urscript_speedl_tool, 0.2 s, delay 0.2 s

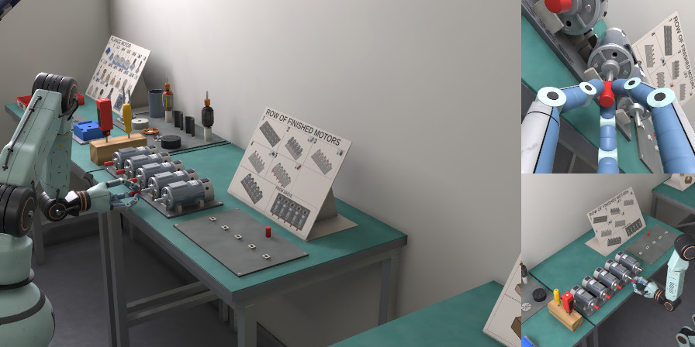R -382 879 2095, 83 7 55, 51 -49 -71, 10, tips 0 -13 147, 11 6 147, -11 6 146. Base. Camera 1722, 0 36 93, 100 0 0

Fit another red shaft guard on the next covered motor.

speedl(in_tool([0.002, 0.003, 0.023, 0.00, 0.00, 0.00]), a=5)
rq_move(255)
set_thumb([0.000, 0.000, 0.000])
set_index([0.000, 0.000, 0.000])
set_middle([0.000, 0.000, 0.000])
set_base([0.000, 0.000, 0.00])
